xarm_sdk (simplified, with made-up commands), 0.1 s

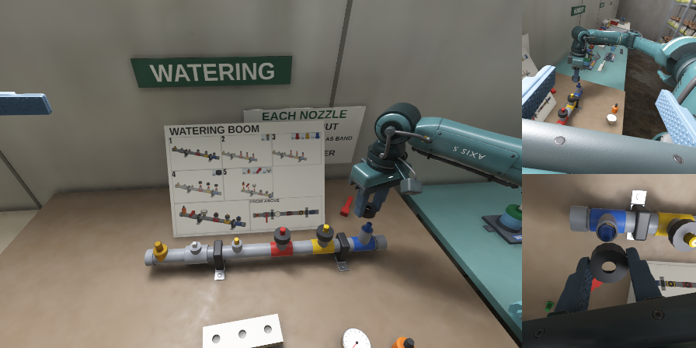R 427 -369 149, -1 -1 -100, -9 100 -1, 37. L 362 141 449, -8 -99 -7, -100 8 0, 110. Base. Camera 113 -24 547, 77 -22 -60, -28 -96 0
right.set_servo_cartesian([427.5, -368.6, 148.6, -179.6, -0.3, -175.1])
right.set_gripper_position(287)
left.set_servo_cartesian([362.1, 141.0, 449.0, 179.7, -86.0, -94.3])
left.set_gripper_position(850)
base.move(0.0, 0.0, 0.0)

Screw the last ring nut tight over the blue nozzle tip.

right.set_servo_cartesian([417.1, -368.7, 146.6, -179.6, -0.3, -175.2])
right.set_gripper_position(254)
left.set_servo_cartesian([362.0, 140.9, 449.0, 179.7, -86.0, -94.3])
base.move(0.0, -0.1, 0.0)
